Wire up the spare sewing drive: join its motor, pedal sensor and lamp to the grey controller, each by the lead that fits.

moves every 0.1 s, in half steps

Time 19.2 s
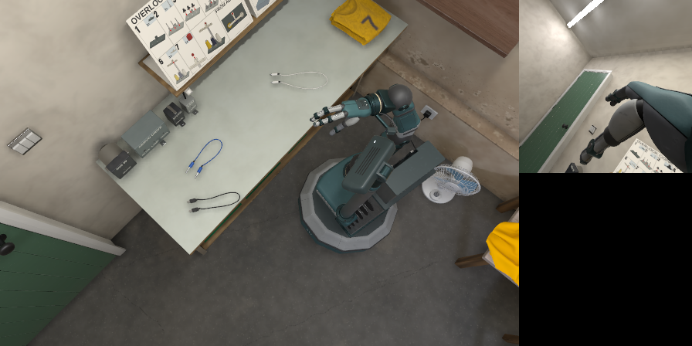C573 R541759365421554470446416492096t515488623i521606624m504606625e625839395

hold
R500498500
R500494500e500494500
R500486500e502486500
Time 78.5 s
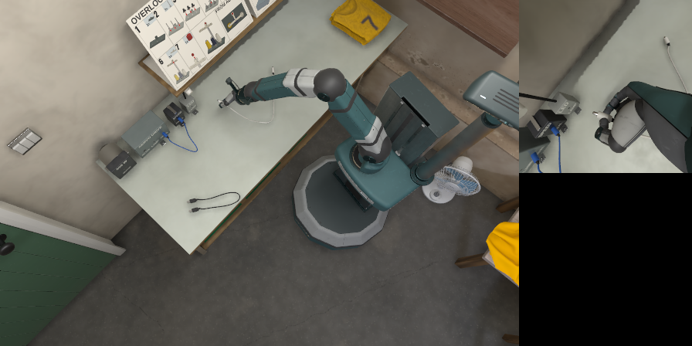C573 R449865440420556477526566570000t517535606i519556607m506545563e547758399

R410572499475520486500
R412570499477520484500
R420564502481520487500
R431556505485518489500
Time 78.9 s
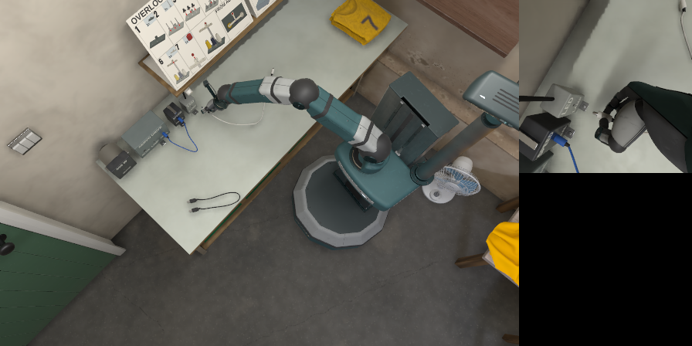C573 R430880440424561479543573553000t517535606i519556607m506545563e529777403

R449542506491512491500
R463530507494508496500
R477518508
R489508507500502500500t503516492i503485491m500501499
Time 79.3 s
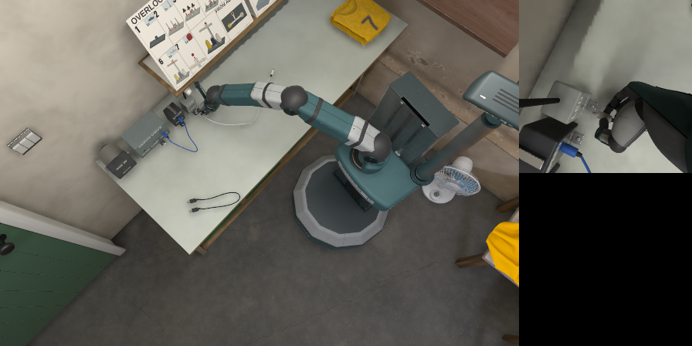C573 R423886441425563480549573548000t517535606i519556607m506545563e522791405

R496502504t503514493i503487492
Rt503510496i502490495
R500500500t502507497i502492496
hold
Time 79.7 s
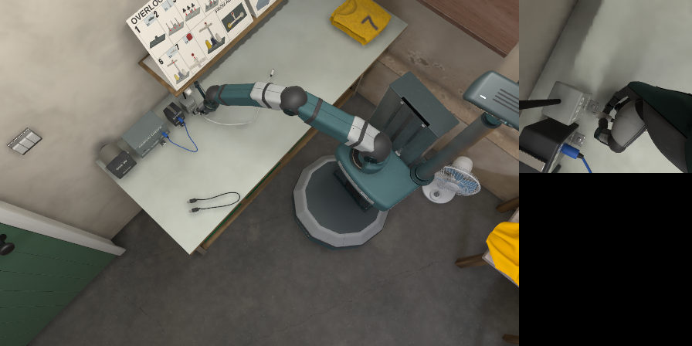C573 R423886442425563480549573547002t518534606i520556608m506545562e522792405

hold
R505490492502500504500
R509478483502498506500
R516462469503496508500
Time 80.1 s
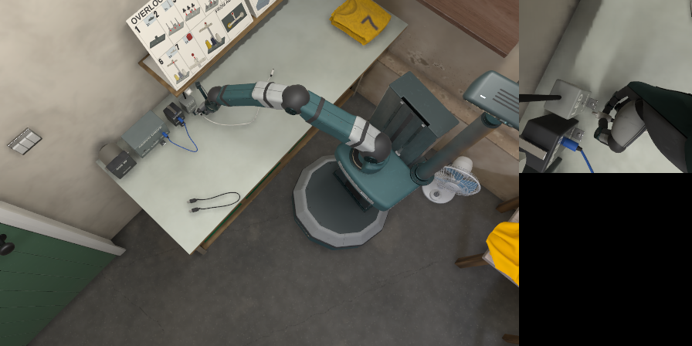C573 R424883439423561480546574549002t518534606i520556608m506545562e523788404

R521450457505494512500t502509496i501491494
R526436446507494517500
R527430436507492519500t502511495i501489493
R519444433503490510500t502513494i500487492
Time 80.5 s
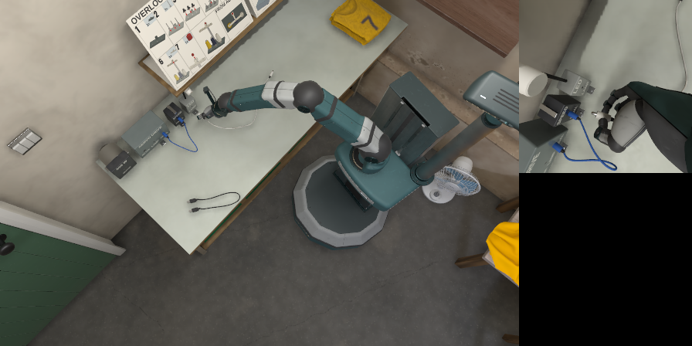C573 R429869427417551479534577555001t518534606i523556608m506545562e532771397

R509466436500490498500t502515492i500486490
R494490445495492488500t503516491i499485489
R487506455493492481500t503515492i501485490
R484516469496494480500t503513493i503487492
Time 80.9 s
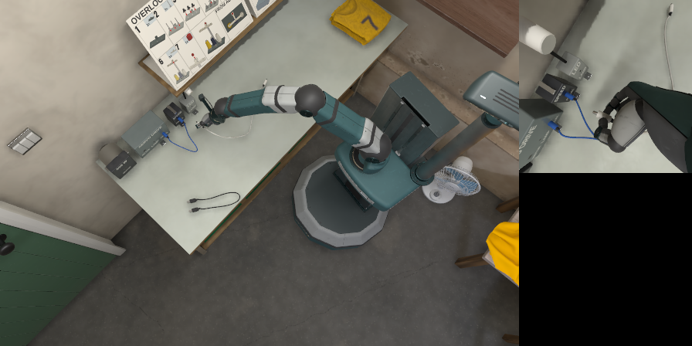C573 R429867417422557473537575555001t518535606i519556607m506545562e532769392

R485518481495496482500t502509496i502491495
R491512489t501508497i501492496
hold
hold
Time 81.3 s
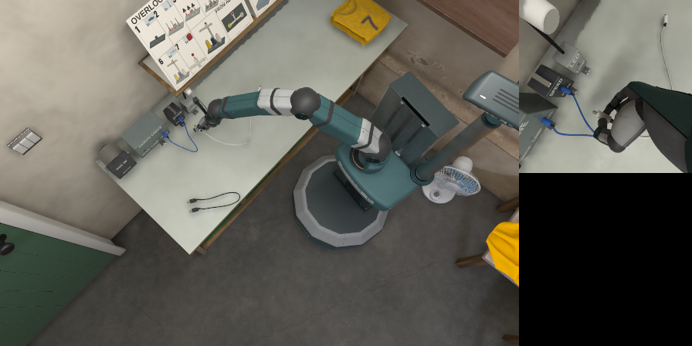C573 R427870414428563470542573554002t519534607i518556608m506545562e529772392

hold
B499500500
B494500500
B489500500
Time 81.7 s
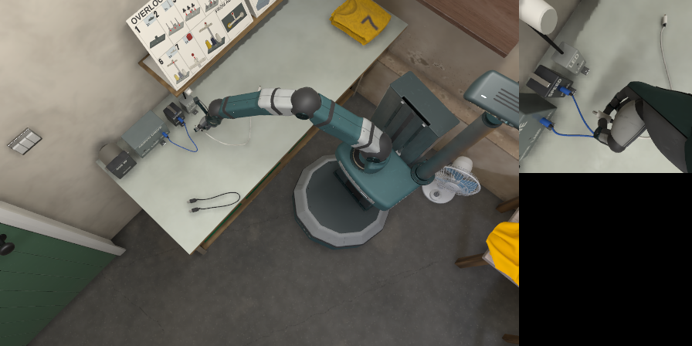C573 R428870414428563470542573554002t519534607i518556608m506545562e530772392

B489500500
hold
hold
hold
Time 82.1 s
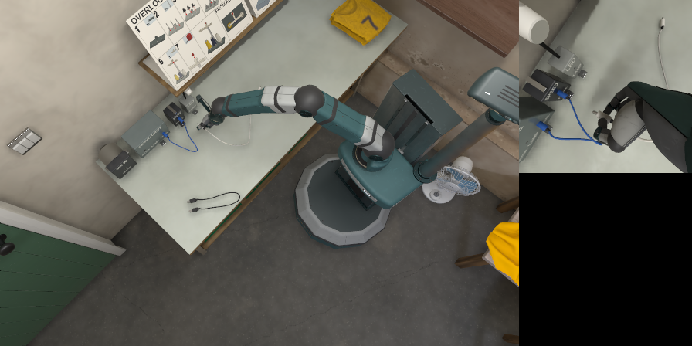C573 R430870416428563470542573554002t519534607i518556608m506545562e532772394

hold
hold
hold
R510492497502500504500
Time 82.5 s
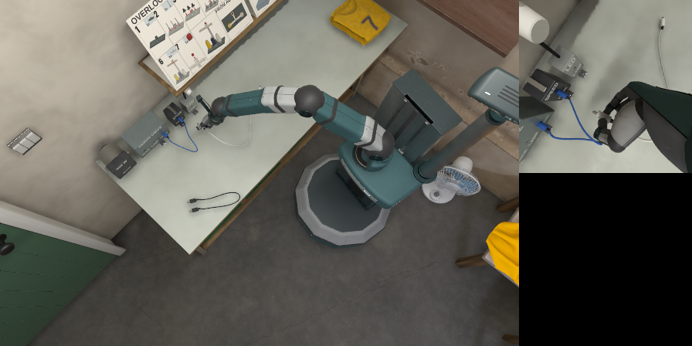C573 R430870416428562470541574554002t519534607i518556608m506545562e532772394

R525484492501500508500
R539472487503502514500
R547468486503502518500
R542476497503504516500t501510495i502490494
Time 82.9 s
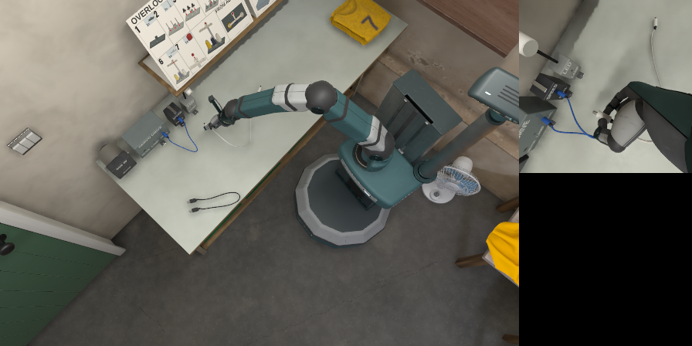C573 R439864413420554473533577555002t519534607i518556608m506545562e540763391

R529490512501506510500t501512494i503489493
R501516534498508498500
R474538552497510490500t501508496i502492495
R455554567493510483500
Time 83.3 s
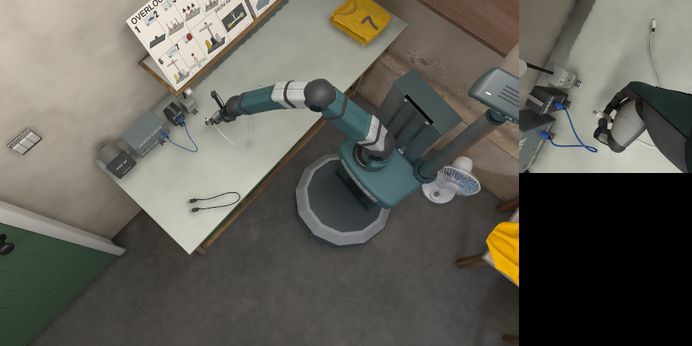C573 R437869422420556477539577551002t519534606i519556608m506545562e539764394

R448558574494510479500t501509496i502491495
R451556570493510481500
R455552563493510485500t501511494i502489493
R464540547497506490500t501513493i502488492
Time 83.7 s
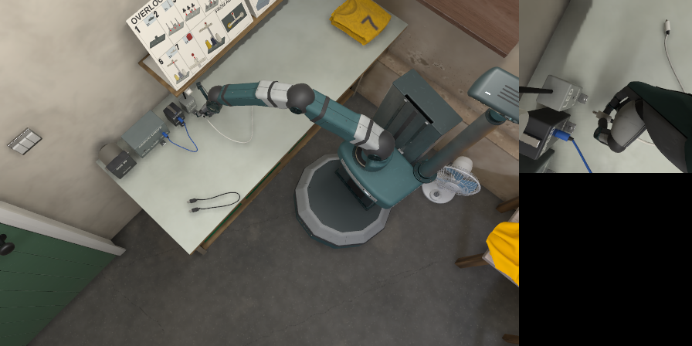C573 R427881436427565479553573544002t519534606i519556608m506545562e527785403

R473528536498504494500t501515492i503486491
R484516521t501516491i503485490
R491508509t502518490i504484489
R496502504t502516491i503485490
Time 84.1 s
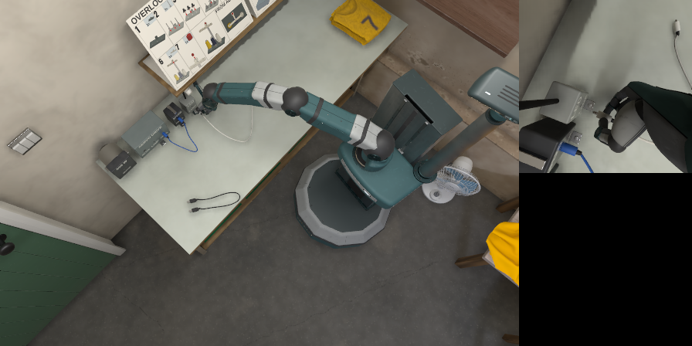C573 R424884441428567479554572543001t518535606i519556607m506545562e524795406

Rt501512495i502488493
Rt501507497i502492496m500500499
hold
Rm501500500
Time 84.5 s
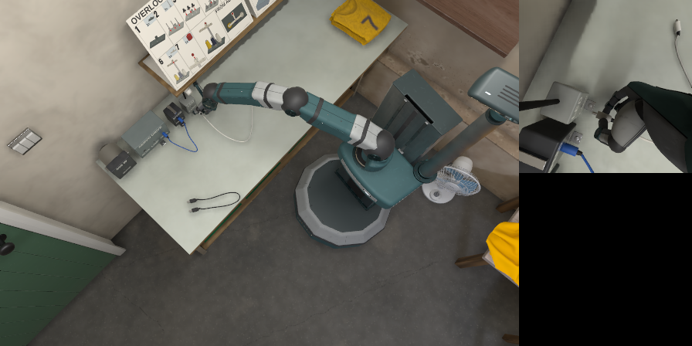C573 R424884441428566480554572543002t518534606i520556608m506545561e524795406

Rt501507497i500492495
R502496498502496502500t501506498i500494496m500500501
R504492496506488506500t501505498i500495497
R508482495513476511500t501504498
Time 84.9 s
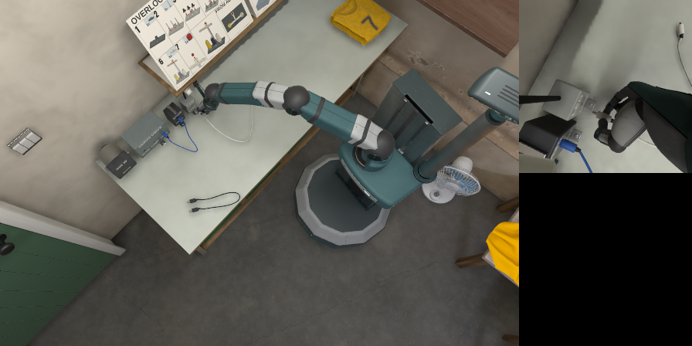C573 R424883440427565477549572549002t518534607i519556608m506545562e524793405

R513476491519466515500i500496497
R515470489527456518500i501495497
R517464487535450521500
R519462485541448519500t500505498i501494497
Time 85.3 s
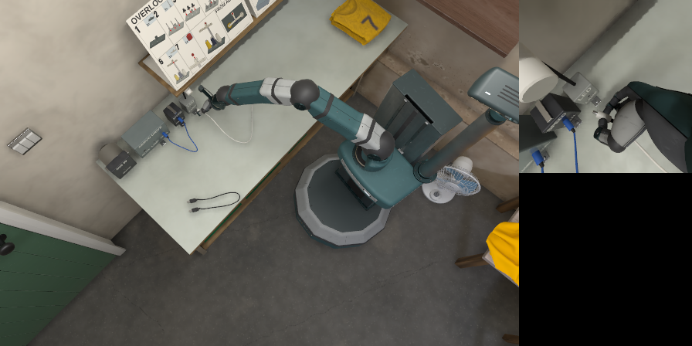C573 R428876437428561466517562576003t518534606i519557608m506545562e530780404

R519464485543448517500
R517476485545450513500t501506498i501493497
R517492483546450505500t501506497
R517512481544450497500
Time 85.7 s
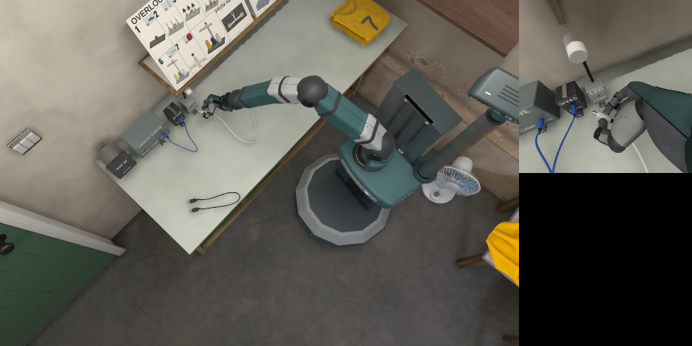C573 R432872434438569462479533592002t518534607i519556608m506545562e535772402

R517528481543450489500
R517540481543448485500
R515548481541448483500t500505498i500495497
R515550481535454483500t500503499i500496498
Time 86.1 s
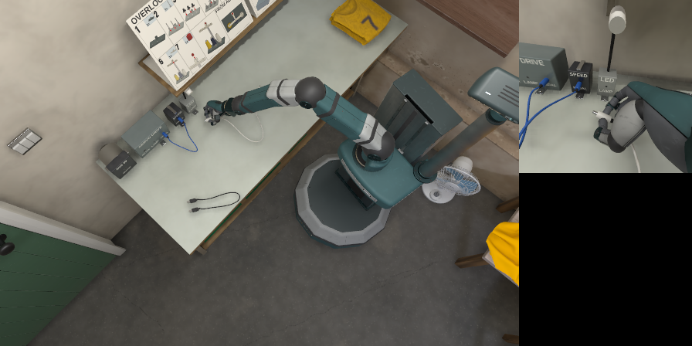C573 R437882430462586467447508584002t518534606i519556608m506545562e534774402

R513544483531460484500t500502499i500497498m500499502
R511538487523470490500m500499503
R507534490515480493500m500499503
R502530496508490497500
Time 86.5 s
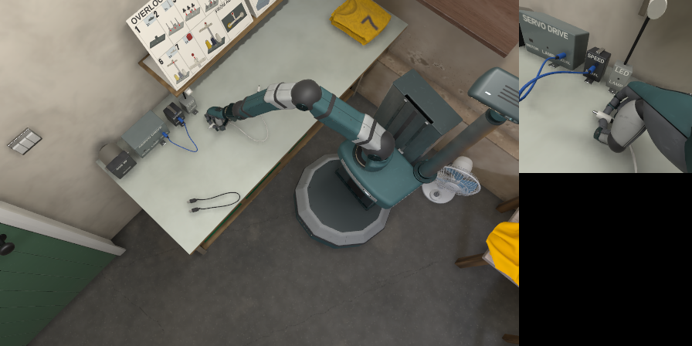C573 R439891428474593475431501572002t518534607i519557608m506544565e531777402

R500528498
R500524500500500500500
R500520500
R500514500
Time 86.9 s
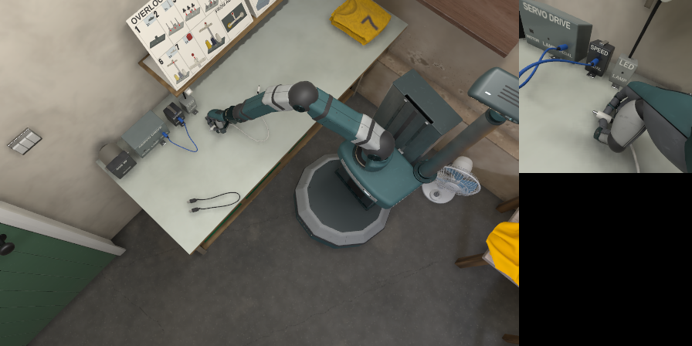C573 R439896428475593475430500572002t518534607i519557608m506544566e529781402

R500508500i500497499m500500501
Rt500501500i500499500
Rt500499500i500501500m500500499
Rt500497501i500503500m500500499
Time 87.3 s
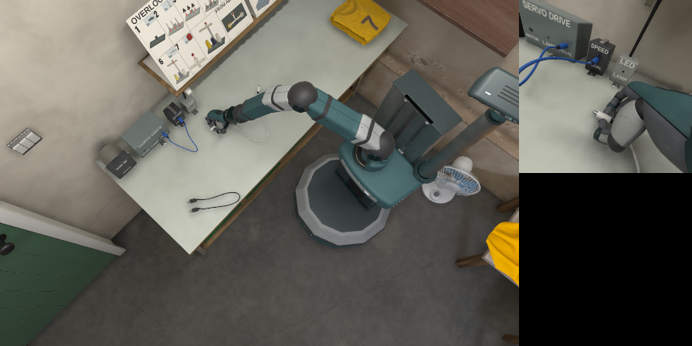C573 R439897428474593475431500572004t518533607i518558609m506544566e529782403

Rt500495500i500504499
Rt499491499i499511499m500500503
Rt499495499i499508499m500500506
Rm500500506
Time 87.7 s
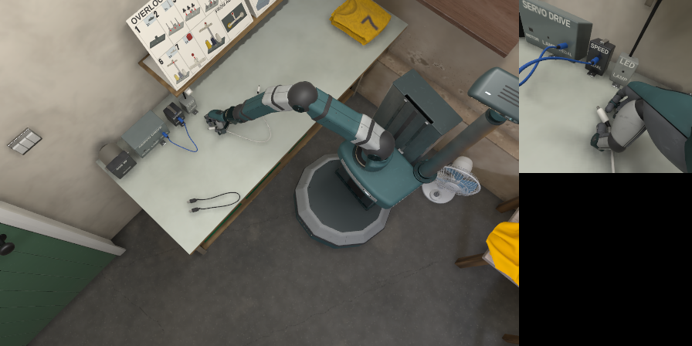C573 R439897428474593475431500572016t517525606i517567607m506544569e529782403

Rm500500505
Rm500500504
hold
hold
hold
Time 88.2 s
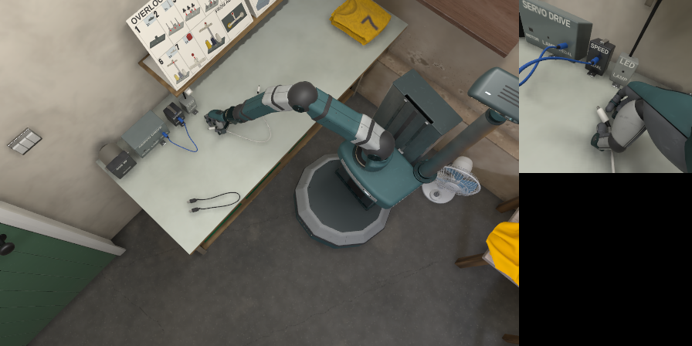C573 R439897428474593475431500572016t517526606i517568607m506544574e529782403

R500494500
R500486500
R500472500
R500458500
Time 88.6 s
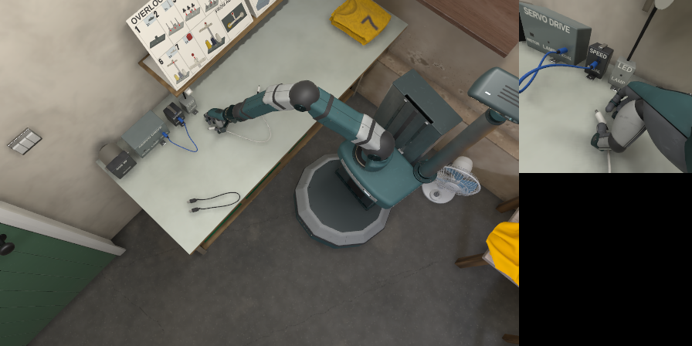C573 R439892428474593475431500572016t517526606i517568607m506544574e530780402

R500450500
R500450500
R500462500
R500476500
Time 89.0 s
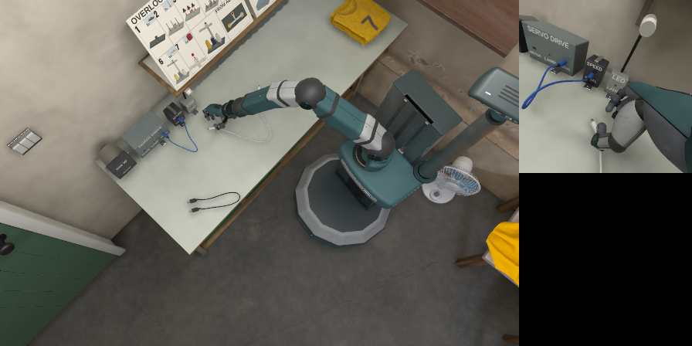C573 R439884428474593475431500572016t517526606i517568607m506544574e534773401

R500486500
hold
hold
hold
B502500500
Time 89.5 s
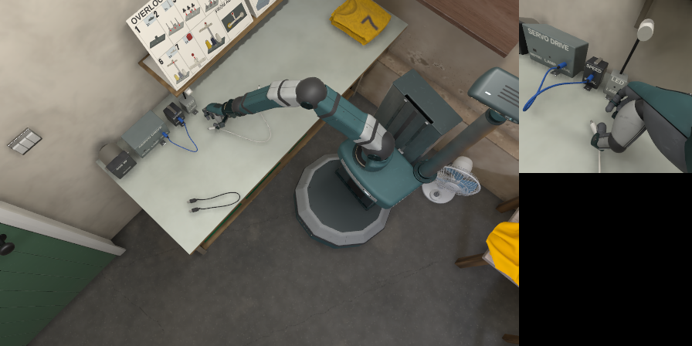C573 R439882428474593475431500572016t517526606i517568607m506544574e534772401

B510500500
R498500498 B523500501
B537500503
B548500504
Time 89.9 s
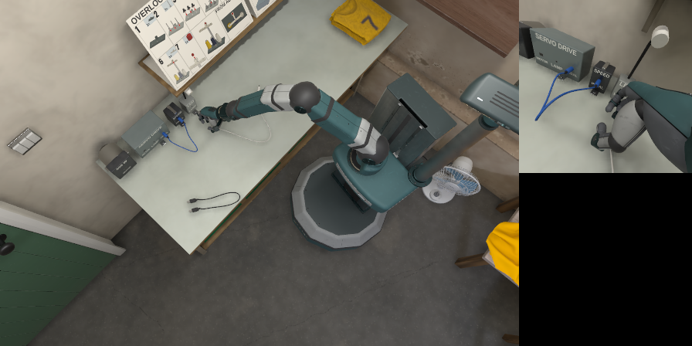C573 R432882422474593475430500572016t517526606i517568607m506544574e527772395

B555500504
B559500505
B560500505
B558500505
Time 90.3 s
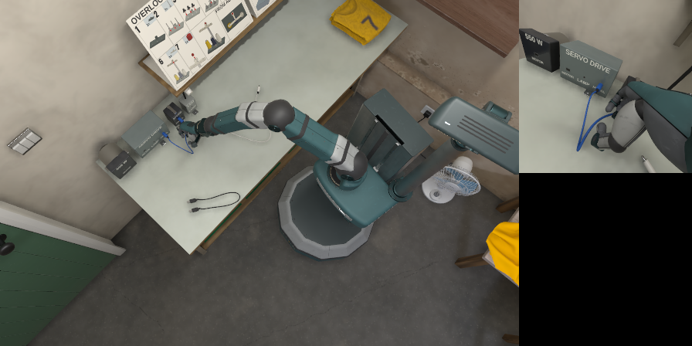C573 R410882405475593475429500571016t517526606i517568607m506544574e506772379

B552500505
B543500504
B531500502
B518500501
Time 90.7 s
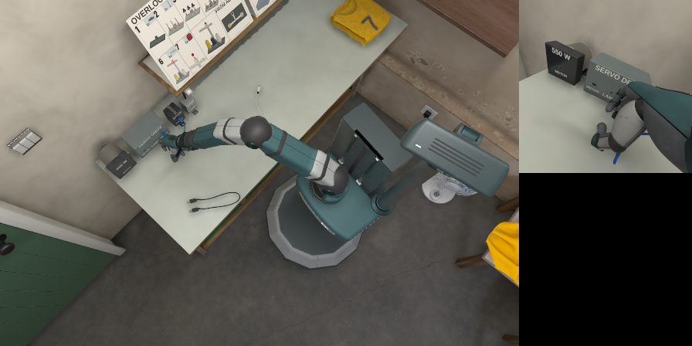C573 R394882392475593474429500570015t517526606i517568607m506544574e490772367

hold
hold
hold
hold
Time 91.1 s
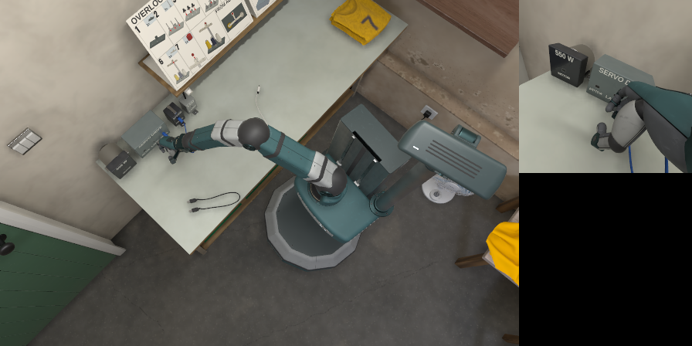C573 R393882391475593474429500570015t517526606i517568607m506544574e489772366

hold
hold
hold
R512496503500502502500
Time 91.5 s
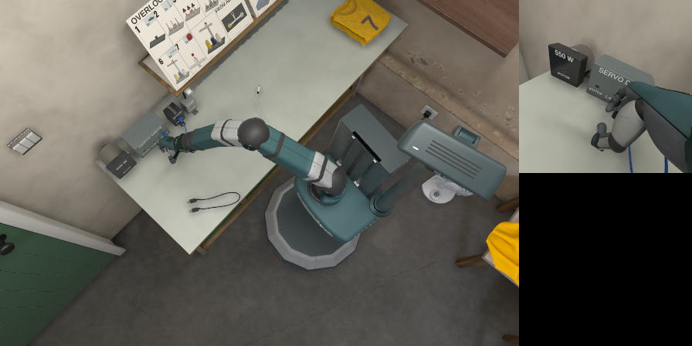C573 R393882391475593474429500570015t517526606i517568607m506544574e489772366

R525490508498506504500
R545482513496512506500
R565478519495516508500
R582470524493520510500
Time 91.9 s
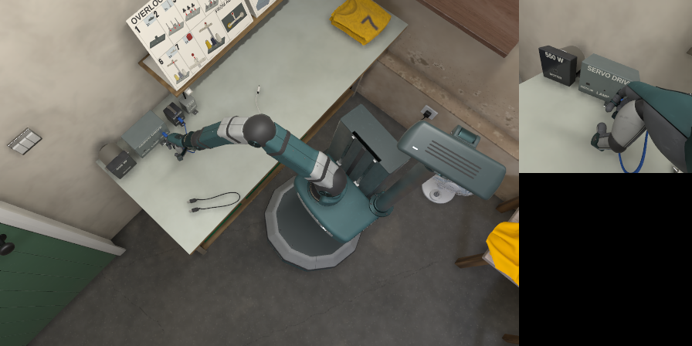C573 R402878394469591474435499576015t517526606i517568607m506544574e495766367

R594466527493522512500
R600466532493524514500
R600470534493526514500
R593484541491528513500
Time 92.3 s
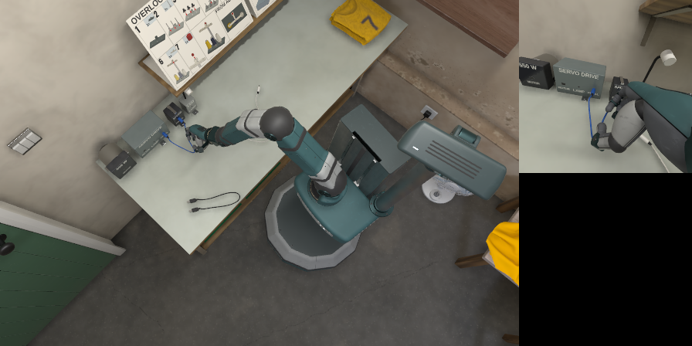C573 R423871400455586477450497587015t517526606i517568607m506544574e508755367

R587502549491530513500
R580522560493532514500
R573538568493532515500
R569548573495532516500
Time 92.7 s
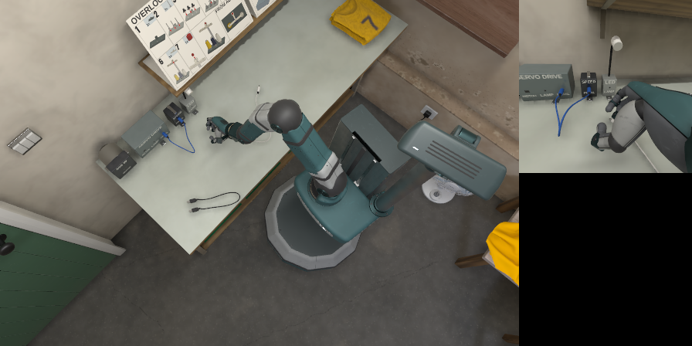C573 R440874412441579484472498596015t517526606i517568607m506544574e512755373

R564552575495532516500
R557548567495528514500
R550542556497524512500
R537530541499518510500
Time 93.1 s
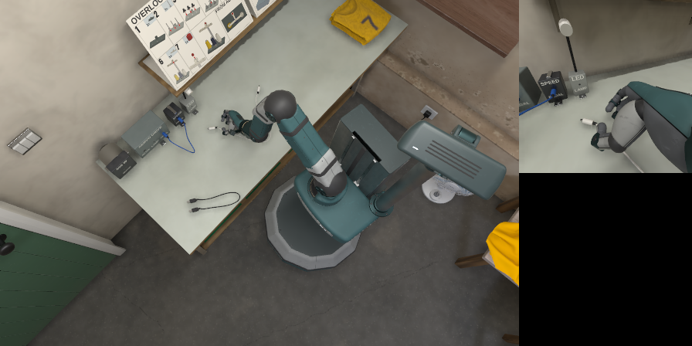C573 R452884426430571495493500600015t517526606i517568607m506544574e509763385

R524518528500510506500
R513510515500506502500
hold
hold
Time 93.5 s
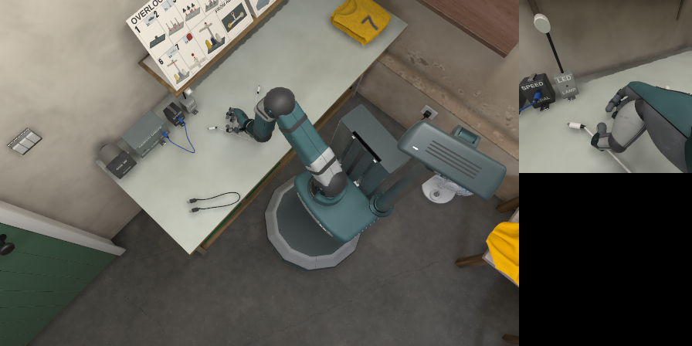C573 R455887430428569499498500600015t517526606i517568607m506544574e509766389

hold
R492502499500498500500
R480506498500496500500
R466512495500494500500
R454514495500492500500
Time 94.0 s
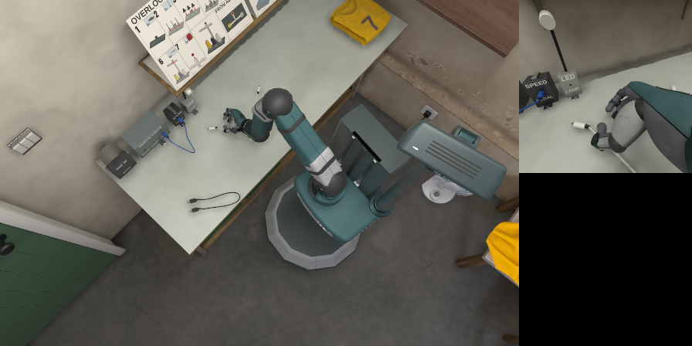C573 R451888430428569497496500600015t517526606i517568607m506544574e507768389

R446516494500492500500
R446518494500492500500
R456520495500494500500
R468520496500496500500
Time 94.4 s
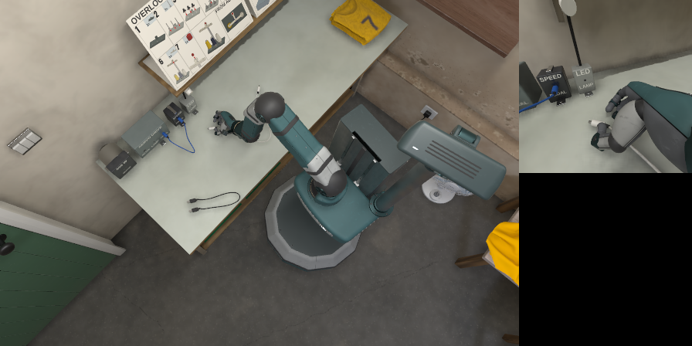C573 R440892429428569492490500599015t517526606i517568607m506544574e501773388

R484522497502498500500
R494522500
R500516500500500500500
R500510500
